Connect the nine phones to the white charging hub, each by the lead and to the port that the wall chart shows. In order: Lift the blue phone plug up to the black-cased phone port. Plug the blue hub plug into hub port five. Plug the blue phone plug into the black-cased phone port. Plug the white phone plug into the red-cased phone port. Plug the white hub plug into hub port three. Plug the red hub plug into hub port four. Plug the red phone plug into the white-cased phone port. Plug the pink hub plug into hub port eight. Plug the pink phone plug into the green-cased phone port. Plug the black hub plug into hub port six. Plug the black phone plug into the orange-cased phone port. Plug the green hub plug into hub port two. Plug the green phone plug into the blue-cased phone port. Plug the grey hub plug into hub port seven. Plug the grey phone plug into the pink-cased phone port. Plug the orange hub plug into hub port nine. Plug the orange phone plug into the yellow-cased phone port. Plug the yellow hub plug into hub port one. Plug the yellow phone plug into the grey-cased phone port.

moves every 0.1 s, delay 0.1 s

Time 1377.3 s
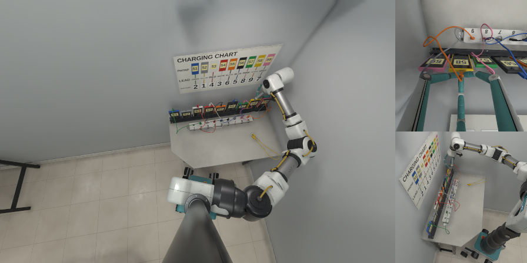C569 R607724403494597524406487531004t500490698i509506698m497502695e625674296

Rt500512496i486484492m505498498
Rt500513495i484482491m507497497
hold
hold
R499500500t500517494i481480489m510494495
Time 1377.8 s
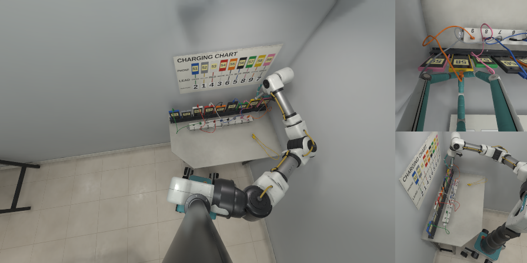C569 R607724403494597524406487531004t500489698i509506698m497502695e625674296

Rt500517493i480479488m511494494
R499501501m511494495
R498501501
R498501501
R498501501
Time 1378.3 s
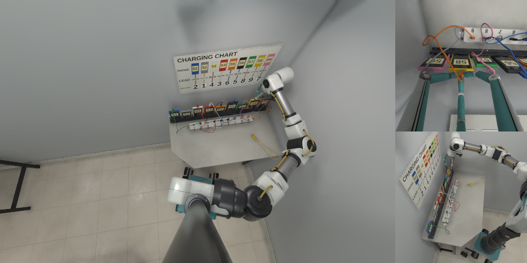C569 R607724403494597524406487531003t500490698i510506698m498501694e624674297

R499502501
hold
R499503500
hold
hold
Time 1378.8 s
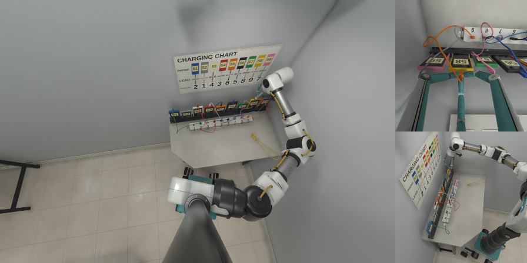C569 R607724404494597524406487531003t500490698i510506698m498501695e624674297

R499503500i480478489m510495496
hold
hold
hold
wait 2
Rt501521492i475475485m513493494
